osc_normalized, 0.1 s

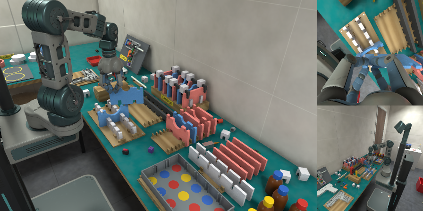R 360 -17 195, 1 -1 -100, 23 -97 1, 15, tips 0 -17 157, 17 0 156, 0 17 156, -17 0 156. Base. Camera -10 -923 699, 48 70 -53, 83 -56 1

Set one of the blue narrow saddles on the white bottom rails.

[-0.064, 0.090, 0.006, 0.001, 0.006, 0.115, 1.00, 0.000, 0.000, 0.000, 0.000, 0.000, 0.000, 0.000, 0.000, 0.000, 0.000, 0.000, 0.000, 0.000, 0.000, 0.000]
